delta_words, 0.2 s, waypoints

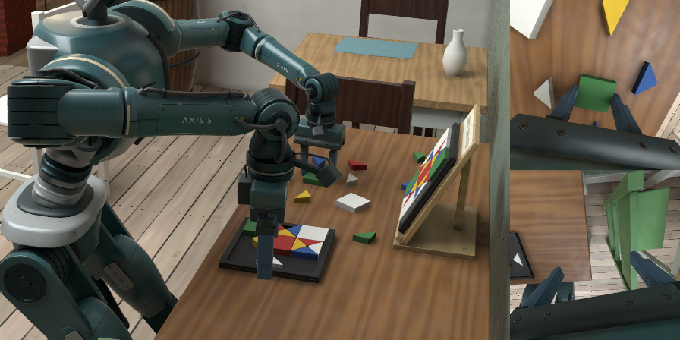R 32 598 1043, 0 100 0, -9 0 -100, 110. L 165 797 1754, 0 100 1, -94 0 35, 54. Base. Camera 818, 1 41 91, 100 -2 0

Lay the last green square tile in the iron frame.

R right 0 L up 8 tipaway 0 close 4 B500500500
